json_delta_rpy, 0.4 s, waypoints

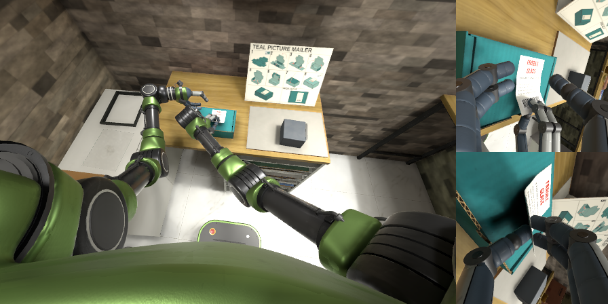R 626 138 97, 76 -34 -55, 58 0 81, 0, tips 0 -7 145, 12 5 146, -12 6 146. L 698 218 144, 31 -65 -69, 12 -69 71, 39, tips 0 29 145, 12 -28 147, -12 -28 147. Base. Camera 98 11 815, 45 6 -89, 13 -99 0

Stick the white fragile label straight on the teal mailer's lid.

{"right": {"position": {"x": 4.6, "y": -0.6, "z": -4.1}, "rotation": {"roll": 0.1, "pitch": 12.7, "yaw": 0.1}, "thumb": {"thumb_x": 0.0, "thumb_y": 7.5, "thumb_z": -3.1}, "index": {"index_x": 0.0, "index_y": -5.9, "index_z": -2.6}, "middle": {"middle_x": 0.0, "middle_y": -5.0, "middle_z": -1.9}}, "left": {"position": {"x": 0.1, "y": -56.8, "z": -20.9}, "rotation": {"roll": 0.0, "pitch": -0.1, "yaw": 0.0}, "grip": 0.32, "thumb": {"thumb_x": 0.0, "thumb_y": -0.1, "thumb_z": -0.3}, "index": {"index_x": 0.0, "index_y": -0.5, "index_z": -0.1}, "middle": {"middle_x": 0.0, "middle_y": -0.6, "middle_z": -0.1}}}
